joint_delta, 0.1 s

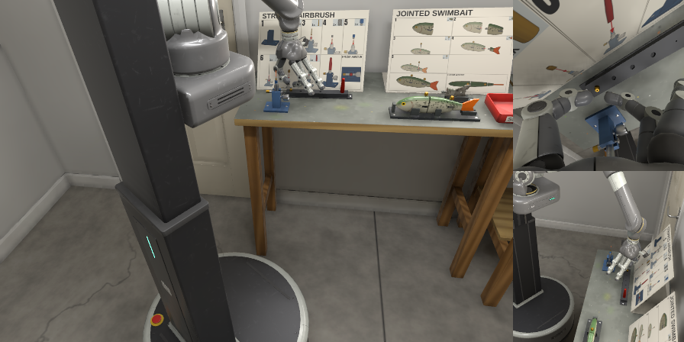R joints -53 72 -44 84 42 58 64, 620 237 867, -1 -4 -100, 0 -100 4, 18, tips 0 -22 158, 30 124 157, 0 19 160, -30 125 157. Torso joints 907. Base. Camera -343 -645 1471, 51 60 -62, 73 -68 -7

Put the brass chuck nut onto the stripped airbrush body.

R501503501498501499501499t500500500i500500500m500500500r500500500 B500500500
